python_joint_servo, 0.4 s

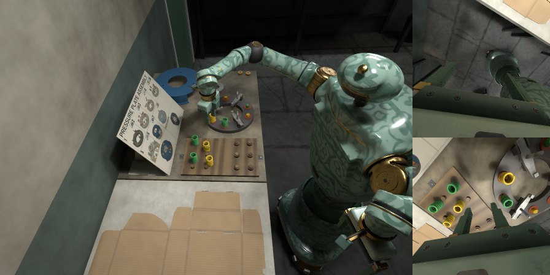R joints 118 43 -99 85 -116 113 42, 570 -267 127, 0 0 -100, -61 -79 0, 43. L joints 43 136 -14 134 164 -96 50, 284 378 220, 0 0 -100, 0 -100 0, 110. Torso joints 238. Base. Camera 633 543 925, -3 -66 -75, -99 14 -8
right.servo_j([2.064, 0.755, -1.737, 1.486, -2.022, 1.979, 0.728])
right.gripper.move(0.043)
left.servo_j([0.749, 2.380, -0.238, 2.334, 2.859, -1.671, 0.874])
left.gripper.move(0.110)
torso.move(0.238)
base.move(0.000, 0.000, 0.000)

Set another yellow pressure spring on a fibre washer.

right.servo_j([1.991, 0.505, -1.688, 1.360, -2.020, 1.940, 0.877])
left.servo_j([0.750, 2.379, -0.239, 2.334, 2.859, -1.671, 0.874])
